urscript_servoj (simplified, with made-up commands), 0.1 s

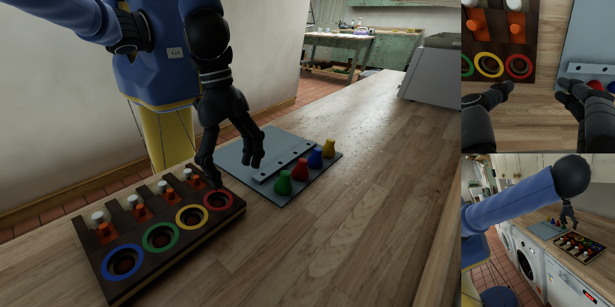R joints 121 47 -117 109 -69 7 58, 801 -283 1018, 24 6 -97, -6 100 5, 80, tips 0 -58 177, 15 45 178, -15 45 178. Torso joints 630. Camera 1090 -551 1310, -63 55 -54, 65 76 1
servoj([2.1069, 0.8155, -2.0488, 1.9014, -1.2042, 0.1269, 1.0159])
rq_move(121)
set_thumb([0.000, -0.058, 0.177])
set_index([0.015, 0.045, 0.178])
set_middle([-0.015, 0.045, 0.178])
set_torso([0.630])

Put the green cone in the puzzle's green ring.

servoj([2.0803, 0.7407, -2.0271, 1.8887, -1.1723, 0.0766, 1.0800])
rq_move(152)
set_thumb([0.000, -0.049, 0.177])
set_index([0.015, 0.033, 0.178])
set_middle([-0.015, 0.033, 0.178])
